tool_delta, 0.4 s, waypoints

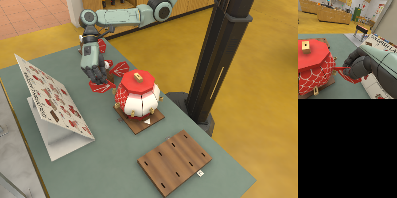R -167 634 702, 33 94 -10, -21 -3 -98, 0, tips 20 48 148, 31 66 150, 8 67 149, -13 51 68. Base. Camera 1584, 4 73 68, 100 -6 0

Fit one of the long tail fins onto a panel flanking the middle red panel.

R499499502t501514495i499493498m499493496r500500500
